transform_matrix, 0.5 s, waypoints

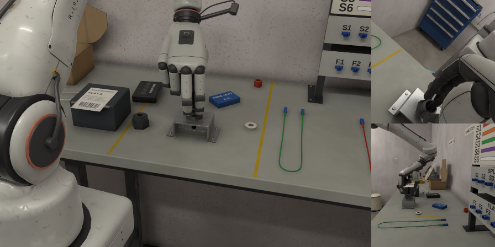R 549 -93 939, 0 -2 -100, -96 -26 1, 22, tips 22 44 176, 34 88 178, 9 88 178, -14 61 80, -31 59 72. Camera -302 -378 1418, 81 29 -51, 34 -94 0
matrix: 0.263 -0.965 -0.002 0.549 -0.965 -0.263 -0.017 -0.093 0.015 0.007 -1.000 0.939; gripper: 0.022; thumb: 0.022 0.044 0.176; index: 0.034 0.088 0.178; middle: 0.009 0.088 0.178; ring: -0.014 0.061 0.080; little: -0.031 0.059 0.072

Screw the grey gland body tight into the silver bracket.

matrix: -0.341 -0.940 -0.001 0.549 -0.940 0.341 -0.003 -0.094 0.003 0.000 -1.000 0.939; gripper: 0.025; thumb: 0.021 0.043 0.177; index: 0.034 0.090 0.178; middle: 0.009 0.090 0.178; ring: -0.015 0.061 0.080; little: -0.030 0.059 0.073
